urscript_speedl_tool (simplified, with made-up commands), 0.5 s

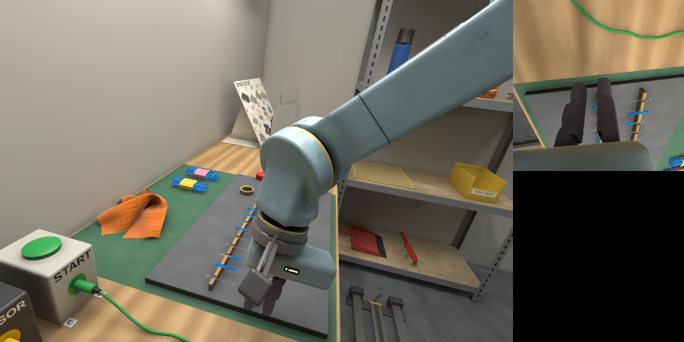R 27 288 258, -19 97 -13, -98 -18 9, 14. Base. Camera 364, 4 39 92, 100 -10 0

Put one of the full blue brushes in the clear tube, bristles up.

speedl(in_tool([-0.034, -0.013, -0.011, 0.00, -0.15, -0.72]), a=5)
rq_move(207)
set_base([0.000, 0.000, 0.000])
